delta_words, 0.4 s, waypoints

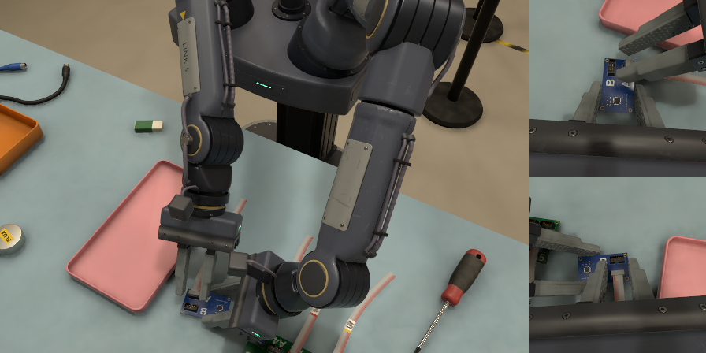R -108 686 319, -15 74 -66, -98 0 22, 25. L -74 703 300, -70 70 15, 21 0 98, 39. Camera 719, 0 79 61, 100 0 0

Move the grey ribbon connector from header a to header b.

R right 1 down 1 tipaway 0 close 25 L down 8 tipaway 0 close 39
